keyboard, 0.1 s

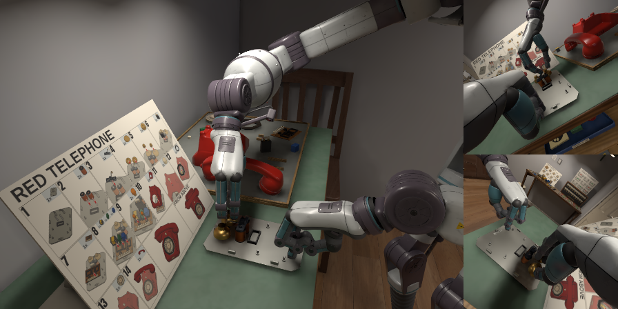R 1 442 628, -1 100 -5, -14 -5 -99, 19, tips 21 38 153, 34 78 155, 9 78 155. L 133 479 519, -25 96 10, 91 27 -31, 0, tips 30 -54 100, 25 -62 154, 8 -54 93. Base. Camera 503, 0 44 90, 100 -1 0

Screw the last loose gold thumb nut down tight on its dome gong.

R> q8 x1
